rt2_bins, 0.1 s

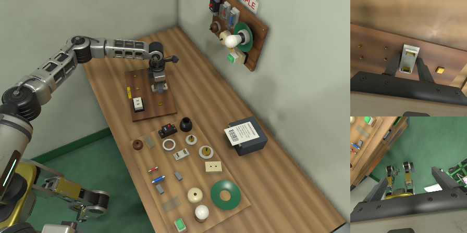R 352 -196 331, 0 0 -100, 0 -100 0, 110. L 424 563 34, 1 0 -100, 31 -95 0, 43. Base. Camera 576 -224 933, -6 57 -82, 100 9 -1

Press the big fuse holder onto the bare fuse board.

0 128 128 128 128 128 128 0 128 128 128 128 128 128 146 128 128 128
